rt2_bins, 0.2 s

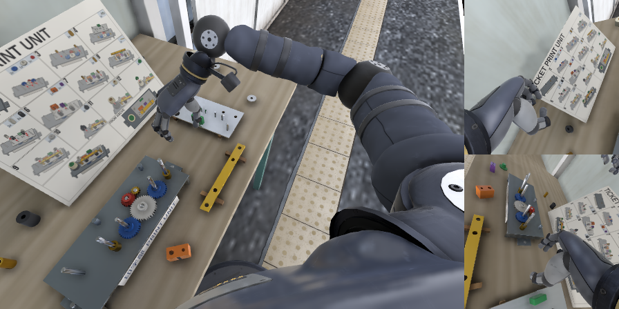R 495 -65 934, 1 1 -100, -12 99 1, 57, tips 15 11 124, 24 83 125, 6 83 125, -10 40 66, -21 40 59. L 490 280 1133, 0 0 -100, -100 -9 0, 11, tips 18 -29 106, 18 -65 108, 7 -44 74, -10 -40 66, -22 -39 60. Base. Head -25 57. Camera 125 -29 1370, 49 -23 -84, -42 -91 0

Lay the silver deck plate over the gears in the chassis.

0 140 117 128 127 129 156 104 128 128 128 128 128 128 128 128 128 128 128 128 128 128 128 128 128 128 128 128 128 227 128 128 128 128 128 128 128 128 128 128 128 128 128 128 128 128 128 128 128 128
